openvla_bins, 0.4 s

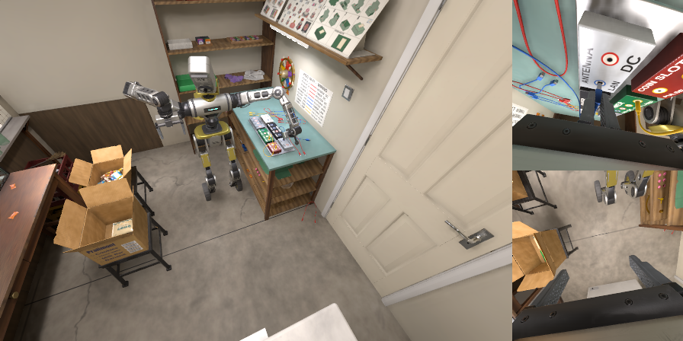R -466 -205 1114, -2 68 73, 92 -27 27, 110. L 235 -274 1623, -26 6 96, -93 26 -27, 11. Base. Camera 1882, 2 -68 -73

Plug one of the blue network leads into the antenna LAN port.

128 128 128 128 128 128 255 128 134 134 128 128 128 0 128 128 128
